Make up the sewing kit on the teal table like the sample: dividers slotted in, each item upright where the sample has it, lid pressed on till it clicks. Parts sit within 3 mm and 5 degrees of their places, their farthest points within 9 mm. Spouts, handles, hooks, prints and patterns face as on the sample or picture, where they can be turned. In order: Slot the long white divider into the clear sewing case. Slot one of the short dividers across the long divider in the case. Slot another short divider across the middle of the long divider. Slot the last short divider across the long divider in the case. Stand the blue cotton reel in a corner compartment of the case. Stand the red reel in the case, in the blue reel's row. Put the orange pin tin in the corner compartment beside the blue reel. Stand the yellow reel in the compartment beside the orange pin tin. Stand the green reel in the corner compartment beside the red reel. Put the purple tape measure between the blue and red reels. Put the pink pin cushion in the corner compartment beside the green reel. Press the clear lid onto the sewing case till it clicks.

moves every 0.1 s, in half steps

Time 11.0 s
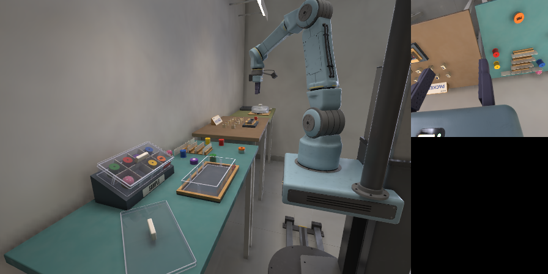C515 R570518534500600500463500407072e605441465

R500500500500500500460
R490504499500502500460
R476510498500504500460
R450520495500514500460
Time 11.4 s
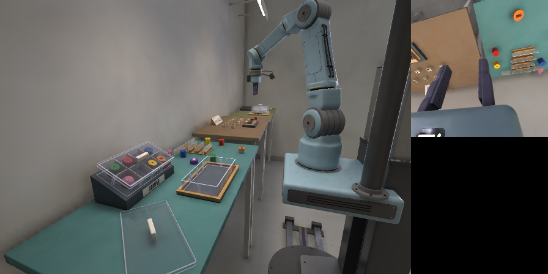C515 R566520534500600500460500408036e604442466

R423528493500528500470
R406534491500536500500
R399538491500540500500
R399540488500540500500
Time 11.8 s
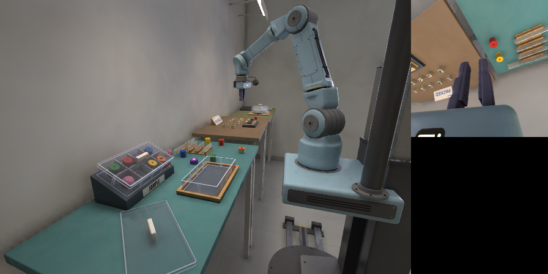C515 R546527531500600500437500422013e596445473

R398540489500540500500
R398540489500542500500
R399538491501542502500
R400538490501542502500
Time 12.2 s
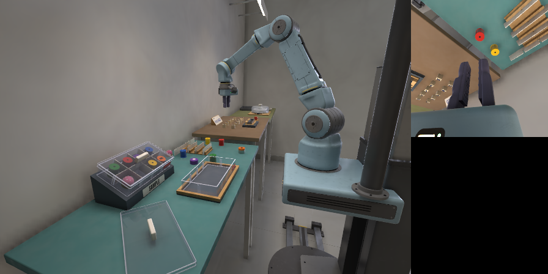C515 R524536529500600500417500445013e583451480

R398538489500542500500
R397540492500540500500
R400538490500540500500
R400538490501542502500
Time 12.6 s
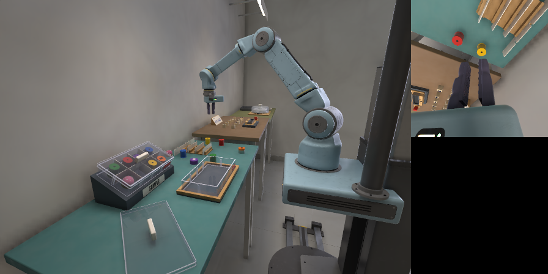C515 R502544527500600499404500473013e566460485

R399542491501542502500
R402548489500540500500e425562511
R405552490500540500500
R411560493501540502500
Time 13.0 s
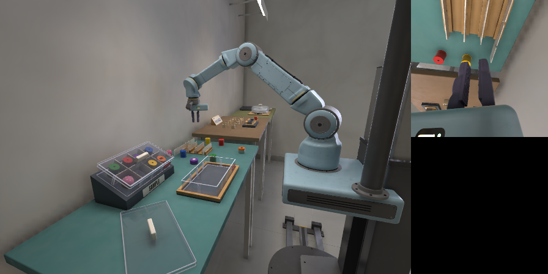C515 R481555524500600500400500504013e549474486

R420570492501540502500
R433580494500540500500
R447588494500540500500
R468578498501530502500
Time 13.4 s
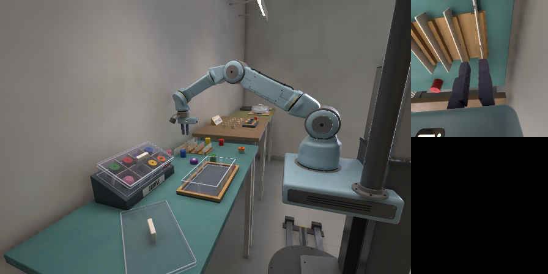C515 R467573522501600499405501533013e535491486

R486554499501516502500
R498530501
hold
R501502502
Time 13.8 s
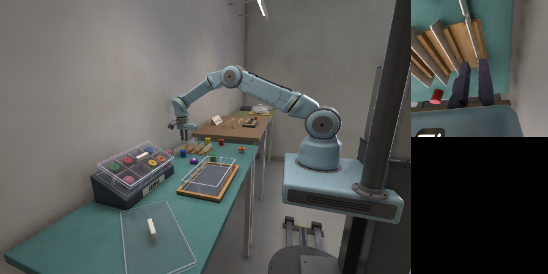C515 R466578523500600500407500537013e532495486

hold
hold
R502506499
R503518501498502501500
R504528502
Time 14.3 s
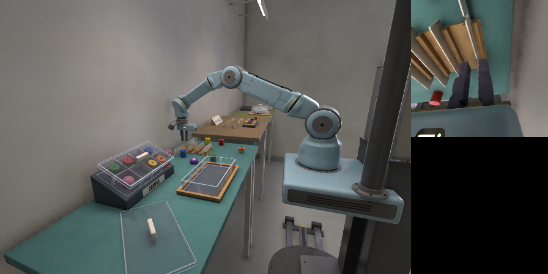C515 R467580523500600500407500537013e532496487

R504536502
R502532499
R503524498
R503514498
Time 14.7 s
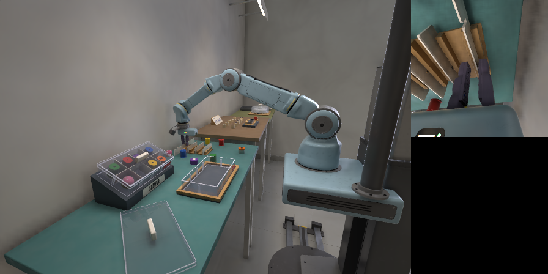C515 R467587523500600499407500537013e531499488

hold
hold
R500498500500500500486
hold
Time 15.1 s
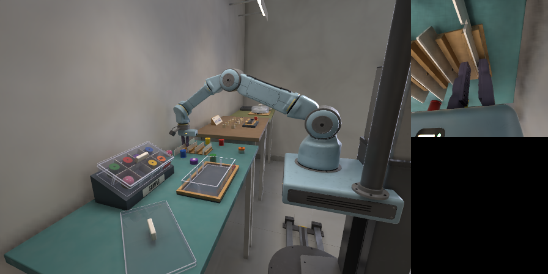C515 R468587523500600499407500537012e531499488

hold
hold
hold
hold
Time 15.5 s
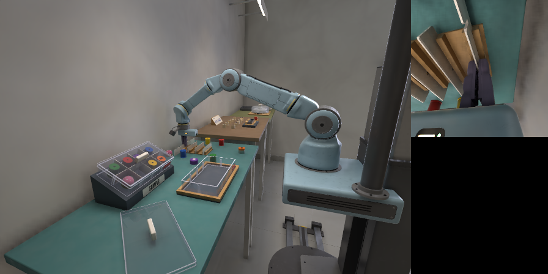C515 R468587523500600499407500537001e531499488

R500498500
R500486500
R501466497
R504440488
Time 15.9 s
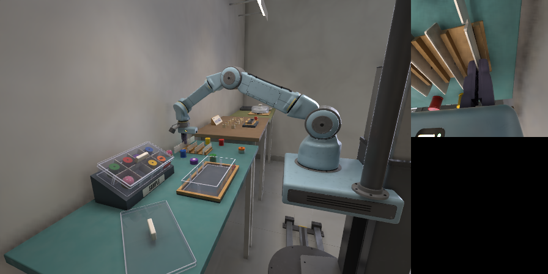C515 R468582522500600499407500537001e532497487

R510426470
R522438440e529428466
R532462413
R535482399
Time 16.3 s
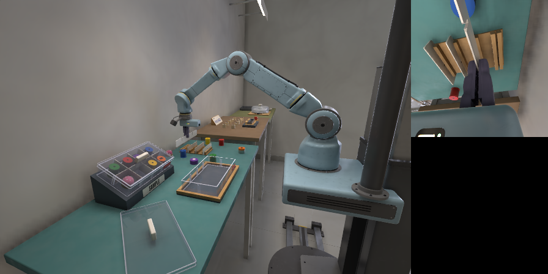C515 R473571508499600499407500537001e537482480

R536492394
R536500397
R536500397
R536500397
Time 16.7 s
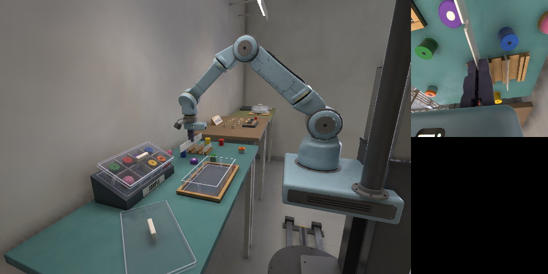C515 R481571485500600499407500537001e542470467

R537500396
R537500398
R536500397
R537498396
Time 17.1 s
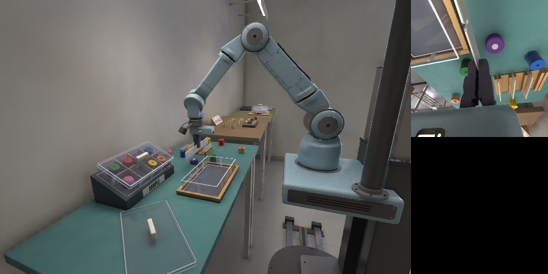C515 R490571462500600500407500537001e546463455

R537498396
R537500396e518480452
R536502397
R535504399
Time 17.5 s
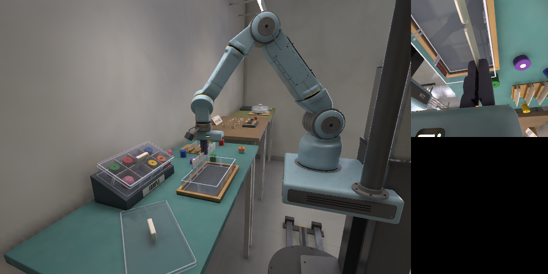C515 R498571440500600500407500538001e551458443

R531510409
R523516434
R512518462
R505510485
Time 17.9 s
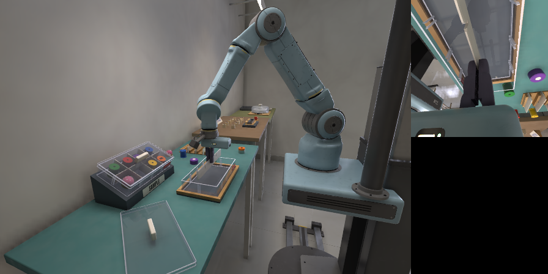C515 R502574428500600499407500538001e551458435

hold
R500500500
hold
hold
R500502500
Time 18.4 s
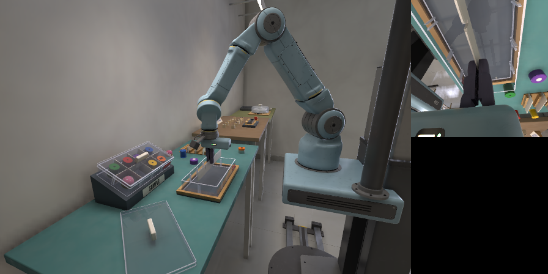C515 R502574427500600499407500537001e551458435

R501510502500498500500
R502520503502498499500
R502528503
R501532502
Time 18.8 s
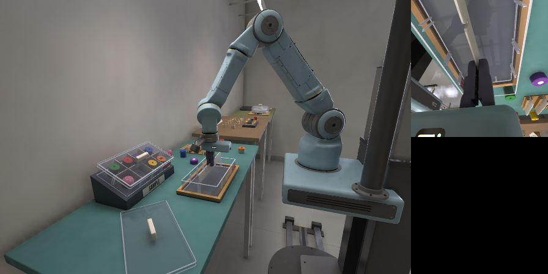C515 R503578428500600500407500537001e549460434

R500534500
R500536500
R500534500
R500530500
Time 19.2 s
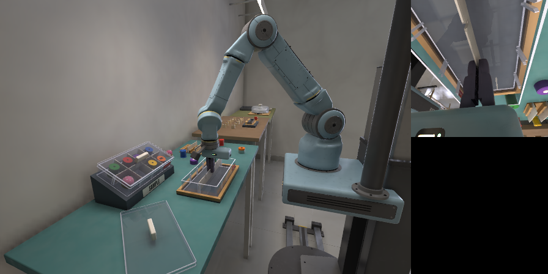C515 R503584428501600500407500537001e544463433

R500518500
R500508500
hold
hold
R500500500
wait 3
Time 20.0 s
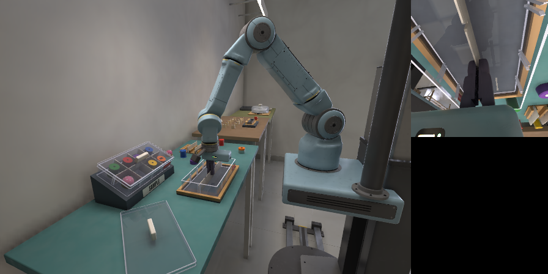C515 R503586428500600500407500537001e543464433

R500500500500500500510
R500500500500500500507
hold
hold
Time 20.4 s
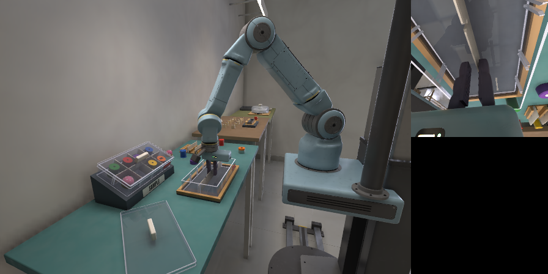C515 R503586428500600500407500537013e543464433

R500494500
R500480500
R498460504
R498432508
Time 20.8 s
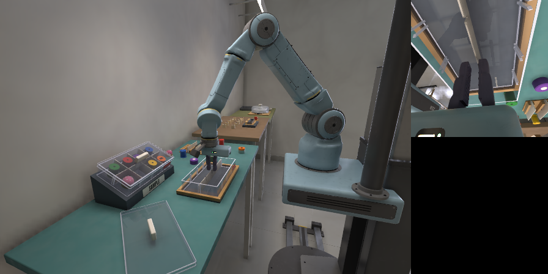C515 R502580428500600500407500537013e546462434

R498424527
R496442559
R493466589
R493486600
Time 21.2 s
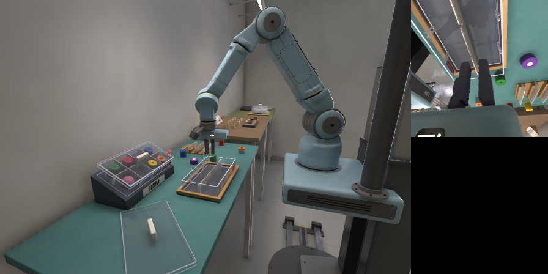C515 R501569443500600500407500537013e554456441

R492496603
R492500603
R493500605
R493500605
